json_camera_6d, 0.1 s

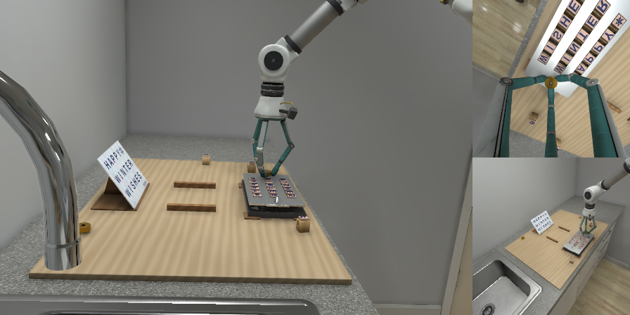R 81 39 1092, -5 97 25, -99 -3 -10, 21, tips 0 -17 199, 14 9 199, -15 8 199. Base. Camera 360, 5 -97 -25
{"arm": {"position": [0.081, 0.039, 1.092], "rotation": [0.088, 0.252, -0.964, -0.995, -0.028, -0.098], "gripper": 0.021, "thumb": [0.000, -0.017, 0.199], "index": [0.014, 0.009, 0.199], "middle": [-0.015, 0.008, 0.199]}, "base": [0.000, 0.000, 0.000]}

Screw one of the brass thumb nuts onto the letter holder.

{"arm": {"position": [0.082, 0.039, 1.092], "rotation": [0.080, 0.251, -0.965, -0.996, -0.029, -0.090], "gripper": 0.007, "thumb": [0.000, -0.003, 0.194], "index": [-0.002, -0.003, 0.192], "middle": [0.002, -0.003, 0.192]}, "base": [0.000, 0.000, 0.000]}
